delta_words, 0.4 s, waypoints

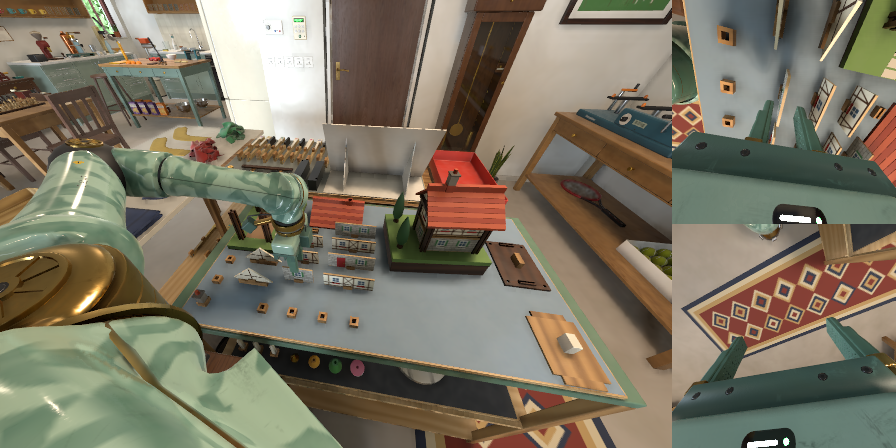R 478 298 -273, 1 100 0, 35 0 94, 110. L -100 449 357, 0 100 1, 16 -1 99, 29. Base. Head 39 42. Camera 542, 0 67 74, 100 0 0

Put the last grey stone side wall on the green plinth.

R right 0 tipaway 0 L down 16 near 1 tipaway 0 close 6 B500500500 E498500
